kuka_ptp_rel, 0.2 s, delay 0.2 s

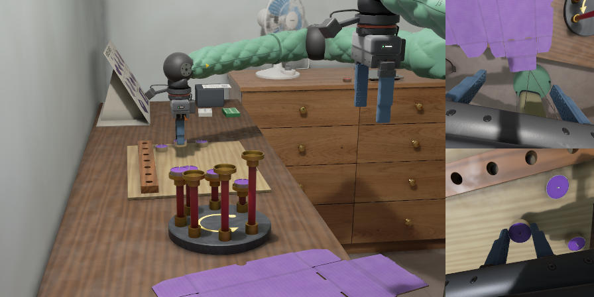R joints 90 60 -94 90 -90 85 -154, 830 -474 67, 1 0 -100, 7 -100 0, 36. L joints 109 67 -82 132 113 -103 68, 517 291 325, 0 0 -100, 0 -100 0, 110. Torso joints 575. Base. Camera 843 1270 548, -8 -96 -28, -100 8 0

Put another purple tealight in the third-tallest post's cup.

R: PTP_REL {A1 0.97, A2 -2.37, A3 0.25, A4 1.85, A5 0.50, A6 0.97, A7 4.19}
R: GRIP(28.6)
L: PTP_REL {A1 0.08, A2 -0.01, A3 0.05, A4 -0.03, A5 0.10, A6 -0.07, A7 0.02}
SET_torso({t1 -1.0})
